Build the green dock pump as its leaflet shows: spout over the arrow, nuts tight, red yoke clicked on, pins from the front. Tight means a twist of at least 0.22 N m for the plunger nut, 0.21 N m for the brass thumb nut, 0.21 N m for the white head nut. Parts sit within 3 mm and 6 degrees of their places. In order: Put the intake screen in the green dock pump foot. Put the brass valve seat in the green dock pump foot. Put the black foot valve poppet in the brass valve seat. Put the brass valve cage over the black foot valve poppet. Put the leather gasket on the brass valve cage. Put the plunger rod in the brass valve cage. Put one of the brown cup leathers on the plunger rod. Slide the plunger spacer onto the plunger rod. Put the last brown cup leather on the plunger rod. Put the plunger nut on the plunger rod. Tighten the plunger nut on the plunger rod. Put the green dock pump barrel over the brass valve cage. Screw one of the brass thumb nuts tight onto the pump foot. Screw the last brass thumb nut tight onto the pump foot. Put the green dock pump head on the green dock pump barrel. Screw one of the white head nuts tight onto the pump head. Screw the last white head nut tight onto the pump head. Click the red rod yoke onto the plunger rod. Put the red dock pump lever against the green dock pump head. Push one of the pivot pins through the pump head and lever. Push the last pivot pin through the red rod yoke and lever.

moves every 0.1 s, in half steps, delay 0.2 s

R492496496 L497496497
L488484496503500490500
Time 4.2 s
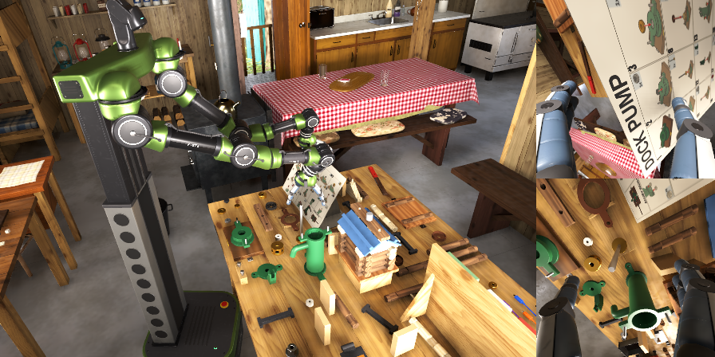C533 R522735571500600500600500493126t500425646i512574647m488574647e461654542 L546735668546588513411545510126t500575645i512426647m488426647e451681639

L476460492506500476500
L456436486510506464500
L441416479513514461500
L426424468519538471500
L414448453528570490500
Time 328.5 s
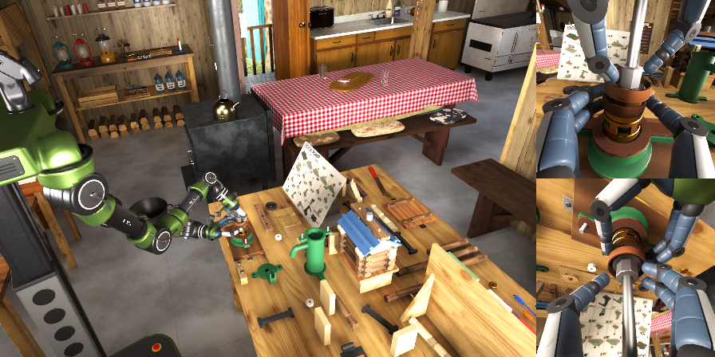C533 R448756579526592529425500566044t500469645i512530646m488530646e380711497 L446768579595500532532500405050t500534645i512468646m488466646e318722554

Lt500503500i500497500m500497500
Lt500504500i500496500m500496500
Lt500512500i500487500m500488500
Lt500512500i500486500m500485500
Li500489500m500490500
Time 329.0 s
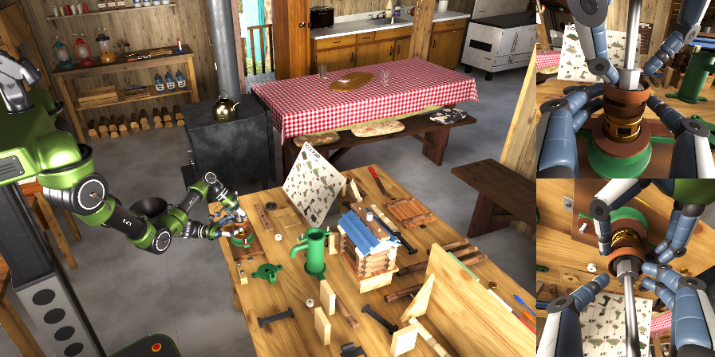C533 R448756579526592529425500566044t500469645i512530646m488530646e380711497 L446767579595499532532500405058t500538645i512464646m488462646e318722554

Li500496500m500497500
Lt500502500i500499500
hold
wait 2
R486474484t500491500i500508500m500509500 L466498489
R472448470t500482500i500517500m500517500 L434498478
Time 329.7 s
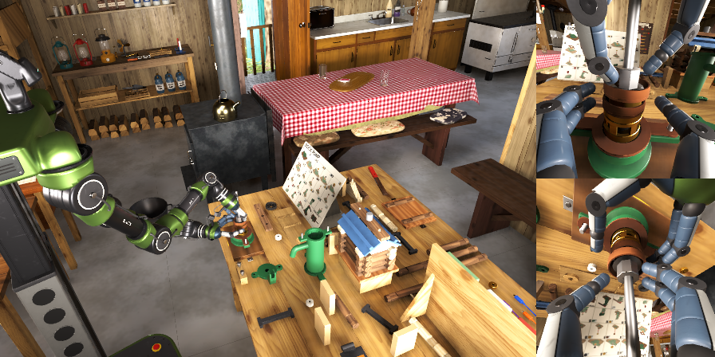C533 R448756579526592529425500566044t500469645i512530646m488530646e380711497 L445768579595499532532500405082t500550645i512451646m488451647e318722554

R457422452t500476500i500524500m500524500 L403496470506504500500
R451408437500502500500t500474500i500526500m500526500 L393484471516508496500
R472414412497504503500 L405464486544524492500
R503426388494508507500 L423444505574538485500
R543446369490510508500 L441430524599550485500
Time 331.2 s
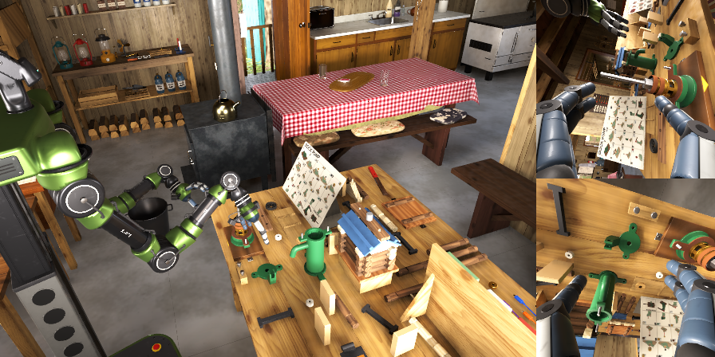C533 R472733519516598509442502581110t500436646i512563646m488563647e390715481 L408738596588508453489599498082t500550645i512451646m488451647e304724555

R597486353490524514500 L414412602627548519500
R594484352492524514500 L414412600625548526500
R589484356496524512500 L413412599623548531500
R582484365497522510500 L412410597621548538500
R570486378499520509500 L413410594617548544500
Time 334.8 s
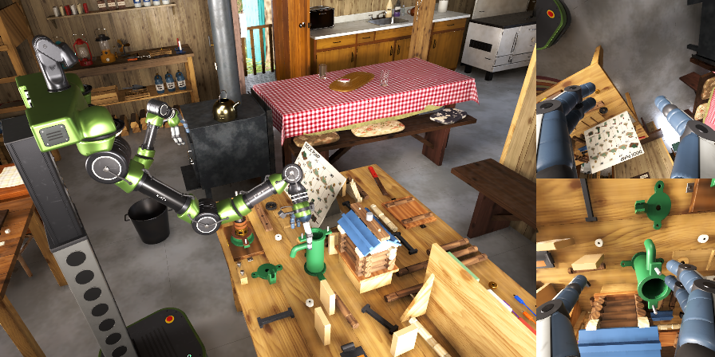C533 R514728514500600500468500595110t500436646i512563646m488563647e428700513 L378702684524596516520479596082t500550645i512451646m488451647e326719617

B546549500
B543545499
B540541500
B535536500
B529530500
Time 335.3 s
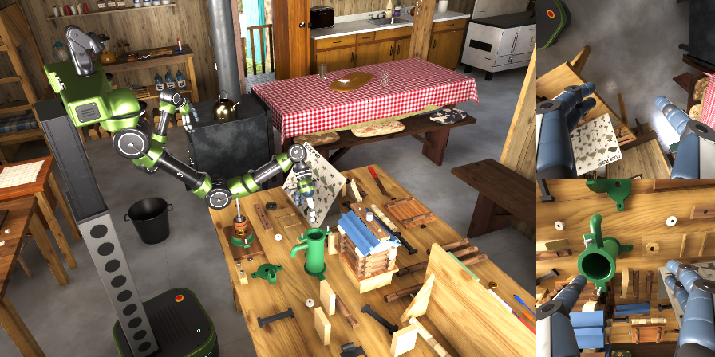C533 R520728549500600500468500595110t500436646i512563646m488563647e434701548 L385702720524596515520480596082t500550645i512451646m488451647e333719652

B523523500
B516517500
B509510500
hold
hold
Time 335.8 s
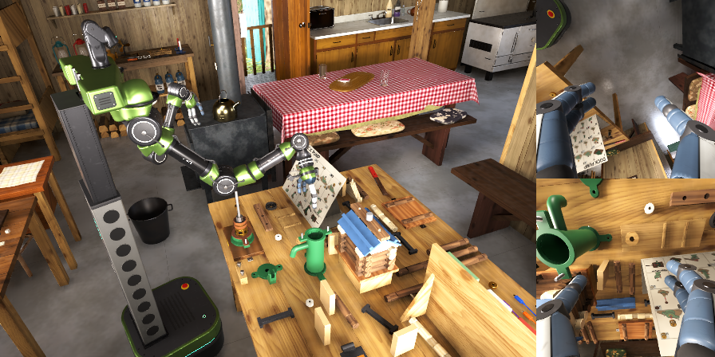C533 R524728570500600500468500595110t500436646i512563646m488563647e438701568 L389702741524596515520480596082t500550645i512451646m488451647e336719672

hold
hold
hold
R500498504
hold
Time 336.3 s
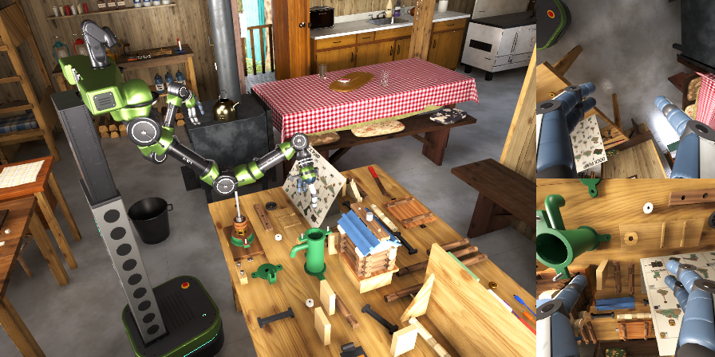C533 R524728569500600500468500595110t500436646i512563646m488563647e438700570 L389702740524596516520479596082t500550645i512451646m488451647e337719674

hold
hold
hold
hold
hold
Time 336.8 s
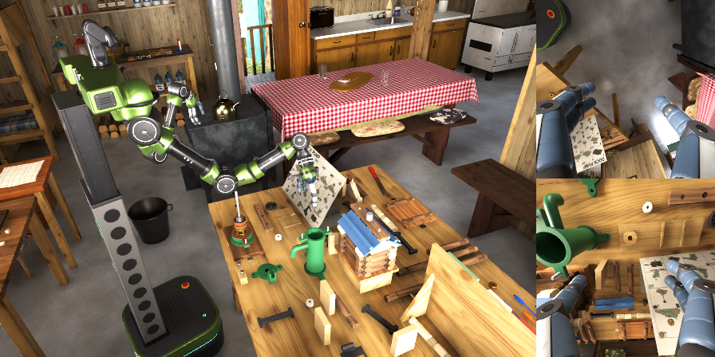C533 R524728570500600500468500595110t500436646i512563646m488563647e438700570 L389702741524596515520480596082t500550645i512451646m488451647e337719674

hold
R502494465500502500500
R505490428
R510486383501504502500
R511482357
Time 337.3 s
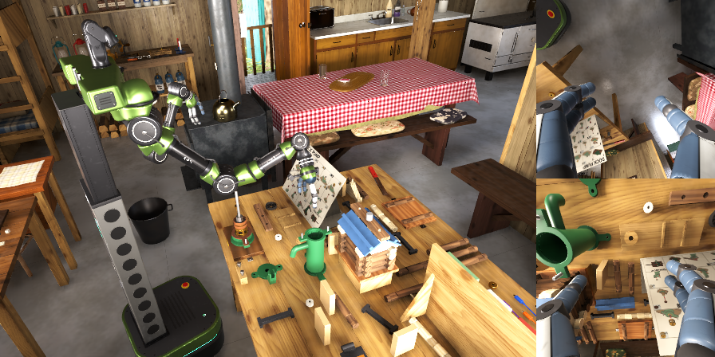C533 R524728568500600500468500595110t500436646i512563646m488563647e438700569 L389702741524596515520480596082t500550645i512451646m488451647e337719674

R510480349
R506480357
R504482379499500498500
R502486401
R500490436
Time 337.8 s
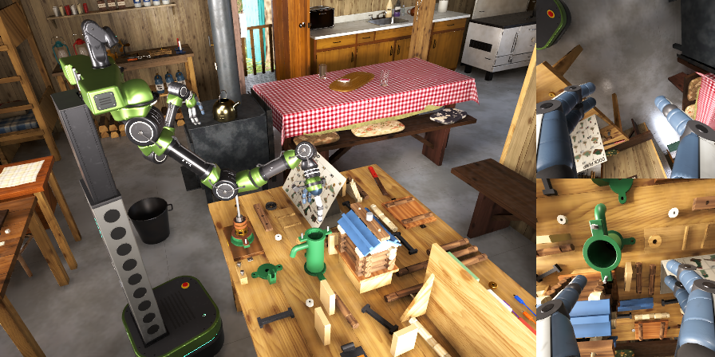C533 R527725542499600501470499595110t500436646i512563646m488563647e441699559 L389702741524596515520479596082t500550645i512451646m488451647e337719674

R497494465497500499500
hold
hold
hold
R498498501
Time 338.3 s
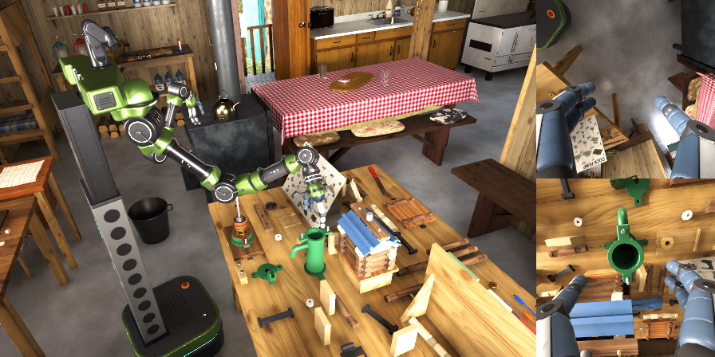C533 R527724532500600500469500595110t500436646i512563646m488563647e441699553 L389702741524596515520479596082t500550645i512451646m488451647e337719674

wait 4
R496528501
R496560501
R496584501
R498586501501502497500
R496578501
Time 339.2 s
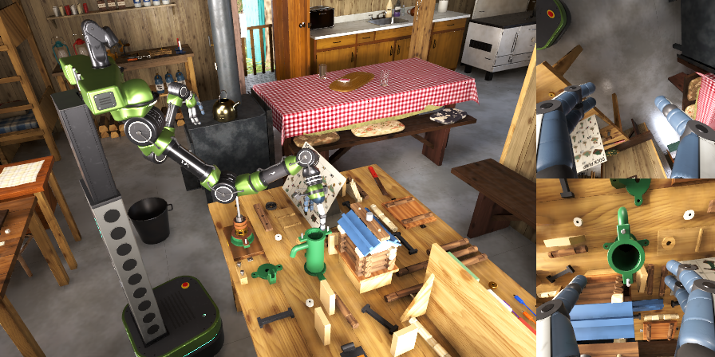C533 R527727532499600500470500595110t500436646i512563646m488563647e441699553 L389702741524596515520479596082t500550645i512451646m488451647e337719674

R496570501
R496562501
R496560501
R498554501
R498544501
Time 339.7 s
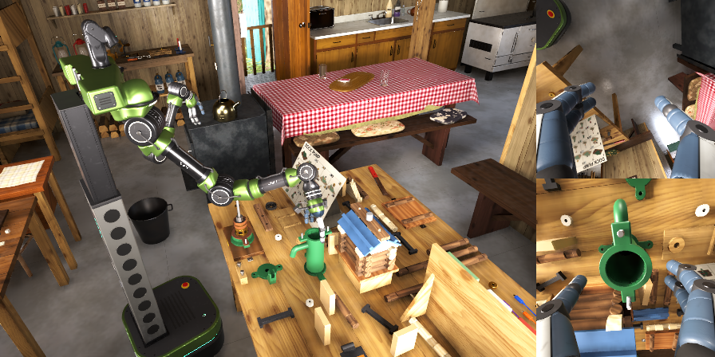C533 R528742532500600500470500596110t500436646i512563646m488563647e437702553 L389702741524596515520479596082t500550645i512451646m488451647e337719674

R497530499
hold
hold
hold
hold
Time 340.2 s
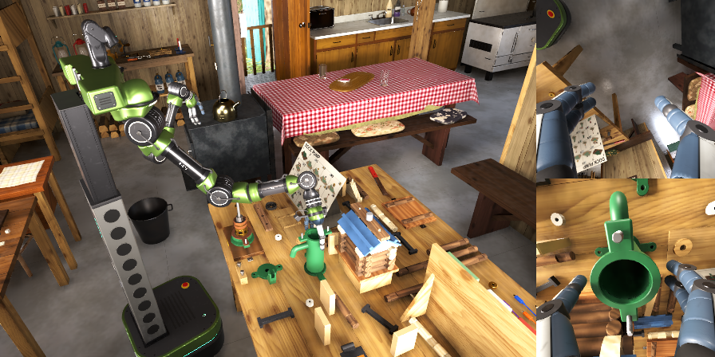C533 R527751532500600500470500596110t500436646i512563646m488563647e436703553 L389702741524596515520479596082t500550645i512451646m488451647e337719674

Rt500504500i500495500m500496500
Rt500512500i500488500m500489500
Ri500488500m500489500
Rt500511500i500488500m500489500
Rt500511500i500488500m500489500
Rt500512500i500488500m500488500
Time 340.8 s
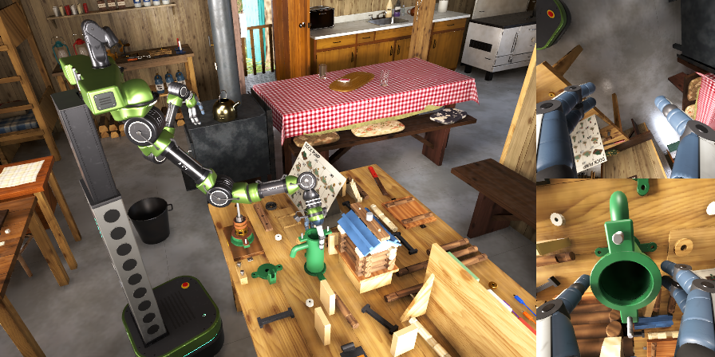C533 R527751532501600500470500596089t500446646i512552646m488553647e436704553 L389702741524596515520479596082t500550645i512451646m488451647e337719674

Rt500511500i500495500m500489500
Rt500505500i500497500m500497500
Rt500516498i500488499m500491499
Rt500528494i500479497m500481497
Rt500530494i500478497m500479497
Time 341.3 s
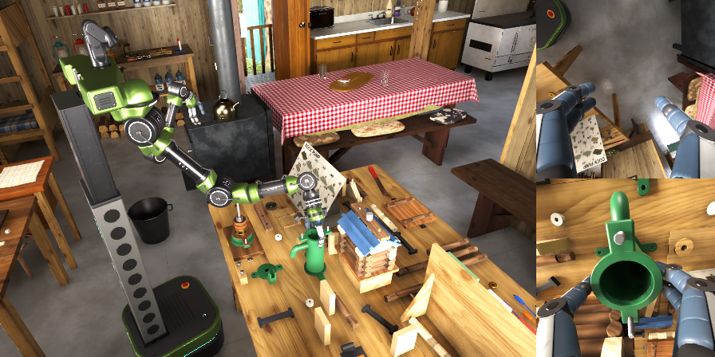C533 R527751532500600500470500596070t500455646i512543646m488542647e436704553 L389702741524596516520479596082t500550645i512451646m488451647e337719674

Rt500533492i500473495m500475496
Rt500531493
Rt500530493
Rt500528494i500474496m500476496
Ri500475496m500477496
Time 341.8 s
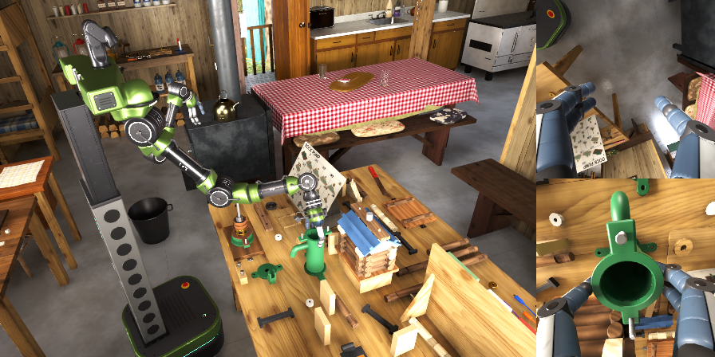C533 R527752531500600502471498596066t500458645i512541646m488541646e436703553 L389702741524596516520479596082t500550645i512451646m488451647e337719674

Rt500527494
R497492503t500526495i500476496m500478497
R498474505495498498500
R496452506494498496500
R495420508498498488500
R492388512502496482500t500527494i500476496
R474368529504486483500t500528494i500475496m500477496
R454354549505474490500
R440362574502464495500
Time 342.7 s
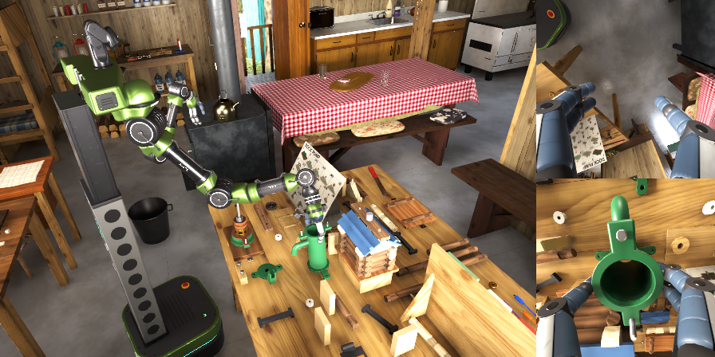C533 R528745533504600501469500595066t500458645i512542647m488542647e434705554 L390702741524596516520479596082t500550645i512451646m488451647e337719674

R436372592502458499500
R437392605500456500500
R438406615501454502500
R441416622501454502500
R443426628501456502500
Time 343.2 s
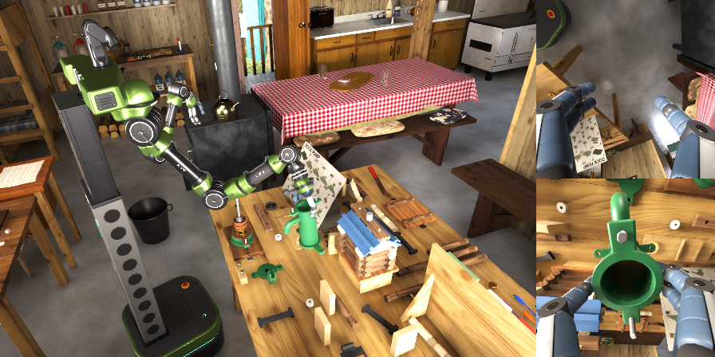C533 R518723546507600504450500586066t500459645i512542647m488542647e429709558 L389702741524596516520479596082t500550645i512451646m488451647e337719674

R444434632502456499500
R448440637502458499500
R452446640502460499500
R455452643501460502500
R458456644501462502500
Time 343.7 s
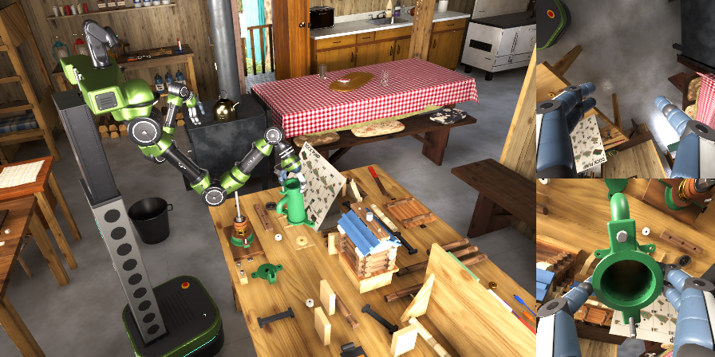C533 R508712570505600506427500568066t500459645i512542647m488542647e425710566 L389702741524596516520479596082t500550645i512451646m488451647e337719674

R458458644501464502500
R458458644500466500500
R457460642500466500500
R457460642502468499500
R459458641502468499500
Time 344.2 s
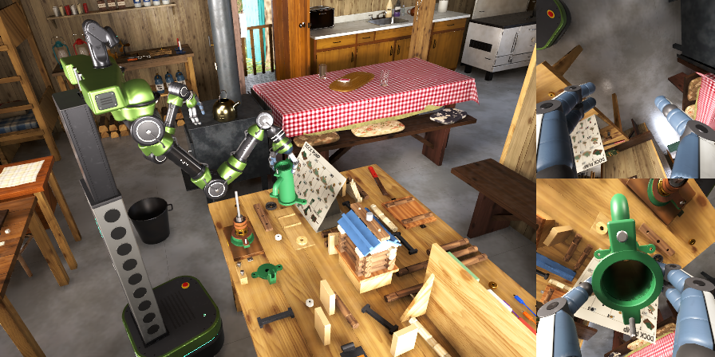C533 R500706597503600507412499548066t500459645i512542647m488542647e424709577 L389702741524596516520479596082t500550645i512451646m488451647e337719674

R459458641502470499500
R459456641501470502500
R459454641501472502500
R456450640500472500500
R455448638502474499500
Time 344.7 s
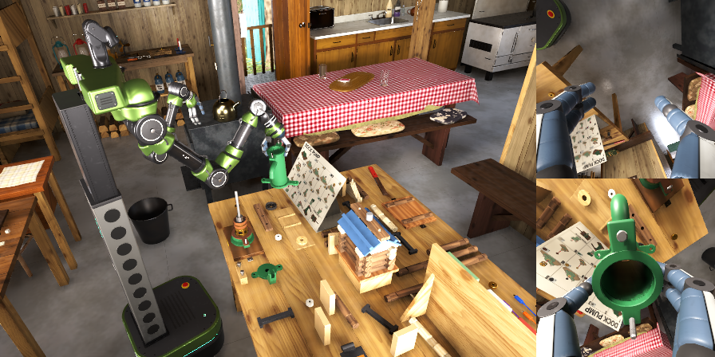C533 R493701625501600507404499528066t500459645i512542647m488542647e424705590 L389702741524596515520479596082t500550645i512451646m488451647e337719674

R453444637502474499500
R452442635502476499500
R452438633502476499500
R450434630500476500500
R449430628500476500500
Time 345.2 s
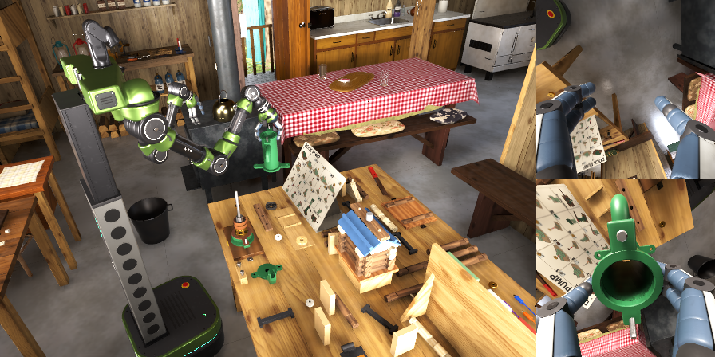C533 R485694652499600507401499511066t500459645i512542647m488542647e423697604 L389702741524596515520480596082t500550645i512451646m488451647e337719673

R449426626500478500500
R447424622502478499500
R449422615502480499500
R450422606502482499500
R455428591503484501500
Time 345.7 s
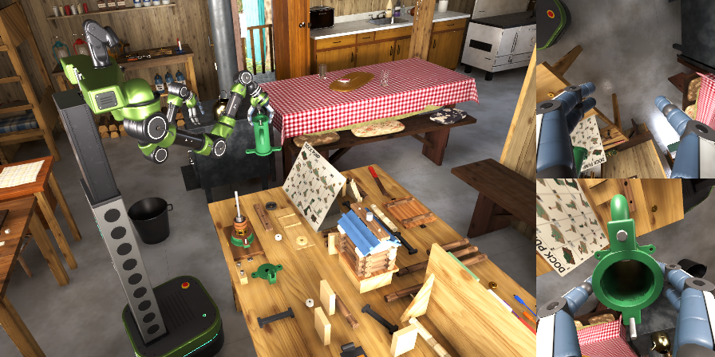C533 R476684678498600506400498495066t500459645i512542647m488542647e421685620 L389702741524596515520480596082t500550645i512451646m488451647e337719673

R463438573503488501500
R474452546502492499500
hold
hold
R498482494
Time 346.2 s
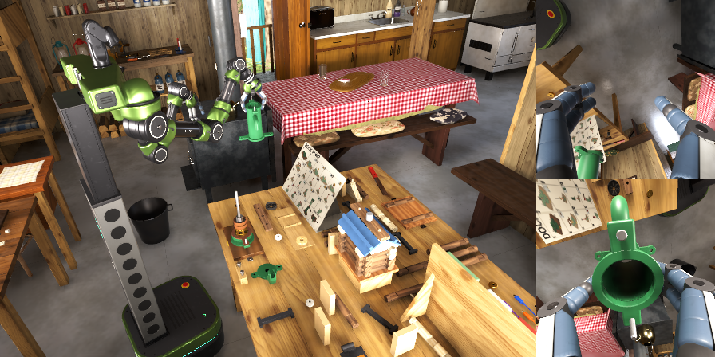C533 R468674697497600507401498485066t500459645i512542647m488542647e418671631 L389702742524596515520480596082t500550645i512451646m488451647e337719673

hold
hold
hold
hold
R495482493
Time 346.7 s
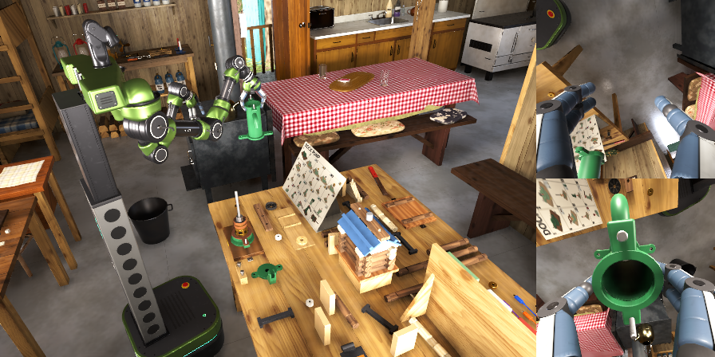C533 R468674697497600507401499484066t500459645i512542647m488542647e418671631 L389702741524596515520480596082t500550645i512451646m488451647e337719673

R497482491
hold
R497482491
hold
hold
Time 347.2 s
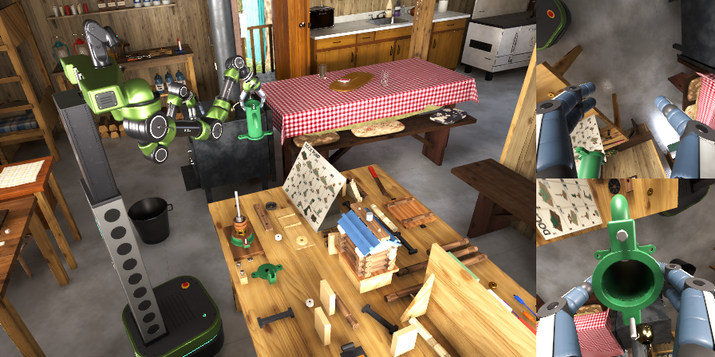C533 R468673697497600507401499484066t500459645i512542647m488542647e418671631 L389702741524596515520480596082t500550645i512451646m488451647e337719673

hold
B500501499
B500503495
B499507488
B499512481
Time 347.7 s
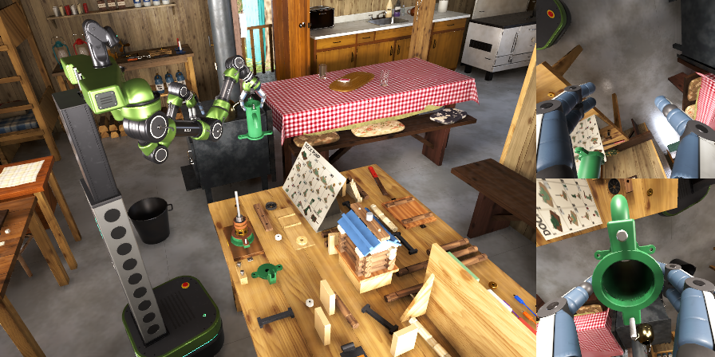C533 R468673697497600507401499484066t500459645i512542647m488542647e418671631 L389702741524596515520480596082t500550645i512451646m488451647e337719674

B499517474
B499522467
B498526459
B498530453
B498533447
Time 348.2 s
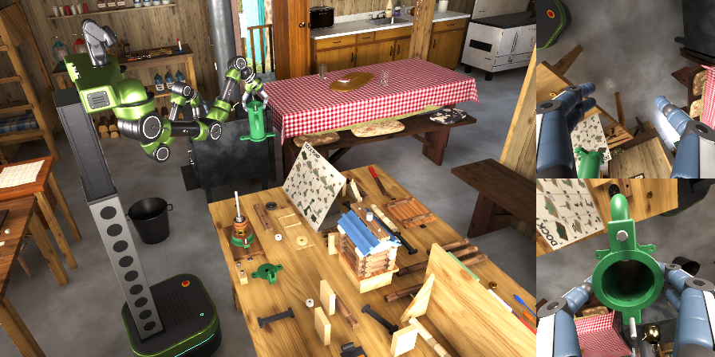C533 R471673692498600507400499492066t500459645i512542647m488542647e417671630 L396702742525596514527480594082t500550645i512451646m488451647e339719678

B498537442
B498540436
B499544431
B499547426
B498549423
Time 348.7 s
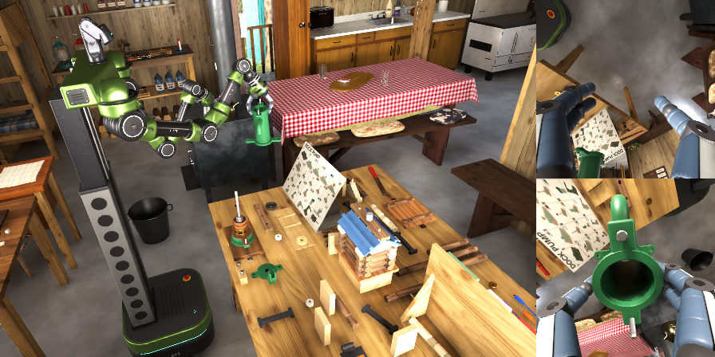C533 R478673677499600508401499512066t500459645i512542647m488542647e412671627 L414702741527596508545480587082t500550645i512451646m488451647e345719690

B498551420
B499553417
B499554414
B499555413
B499555412
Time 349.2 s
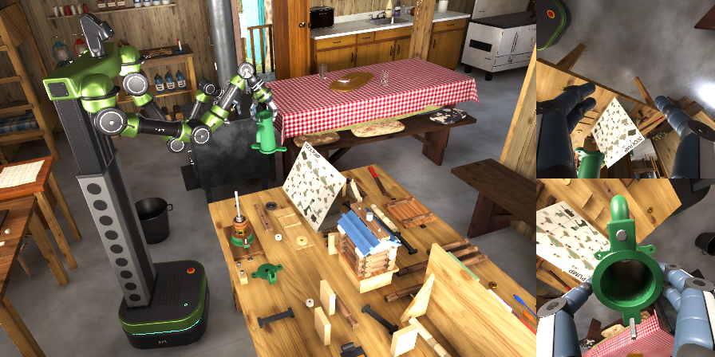C533 R482673655502600507408499539066t500459645i512542647m488542647e406671625 L439702734528596500568480571082t500550645i512451646m488451647e359719704

B499556412
B499556412
B499556413
B499554414
B499553416
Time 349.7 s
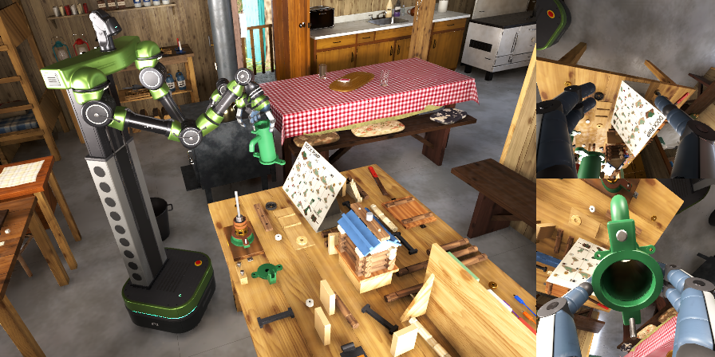C533 R480673626504600506427499568066t500459645i512542647m488542647e396671624 L466702715527596491588480543082t500550645i512451646m488451647e382719715

B498551419
B498549422
B499546426
B499544431
B498541436
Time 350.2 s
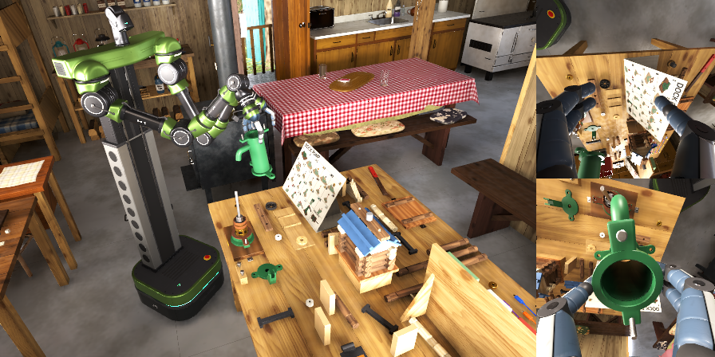C533 R469673604506600505450499587066t500459645i512542647m488542647e389671626 L482702693523596483597480516082t500550645i512451646m488451647e402719718

B498538441
B498534446
B498530452
B498526459
B499522466
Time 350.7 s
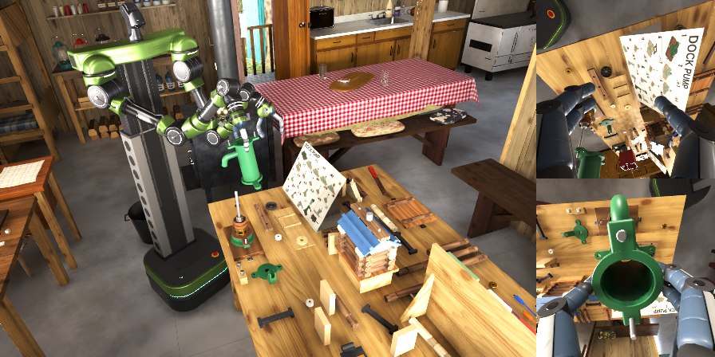C533 R459673591507600504468499595066t500459645i512542647m488542647e385671629 L490702676519596479598480496082t500550645i512451646m488451647e414719716

B499517472
B499512479
B499508487
hold
hold
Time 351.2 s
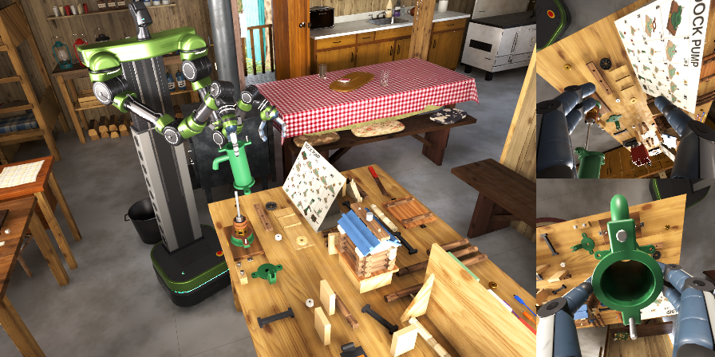C533 R451673584507600503480499598066t500459645i512542647m488542647e383671631 L492702665516596477597480484082t500550645i512451646m488451647e422719714

hold
hold
hold
hold
R495462504499496503500
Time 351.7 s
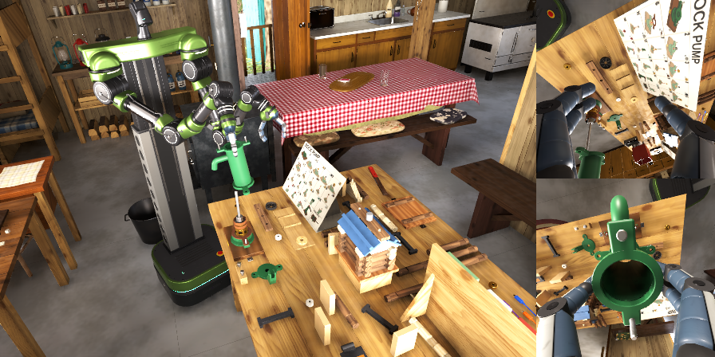C533 R451673584507600503481499598066t500459645i512542647m488542647e383671631 L492702664516596477597480484082t500550645i512451646m488451647e422719714

R492444501498492505500
R484450491497486514500
R477476479494484524500
R476508475493486528500
R481522477494488524500
